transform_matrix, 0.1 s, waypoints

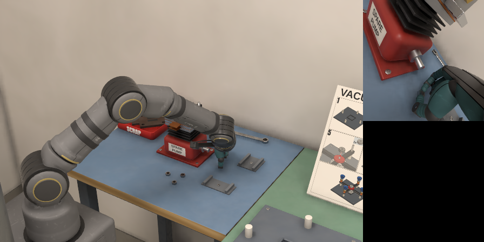R 556 -181 817, 0 0 -100, 91 42 0, 3, tips 15 27 90, 16 49 91, 5 36 56. Camera -676 -940 1847, 69 50 -52, 57 -82 -4
matrix: -0.415 0.910 -0.001 0.556 0.910 0.415 0.000 -0.181 0.000 -0.001 -1.000 0.817; gripper: 0.003; thumb: 0.015 0.027 0.090; index: 0.016 0.049 0.091; middle: 0.005 0.036 0.056

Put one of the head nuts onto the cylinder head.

matrix: -0.413 0.911 0.003 0.556 0.911 0.413 0.006 -0.181 0.004 0.005 -1.000 0.837; gripper: 0.000; thumb: 0.016 0.031 0.089; index: 0.016 0.045 0.090; middle: 0.005 0.037 0.055
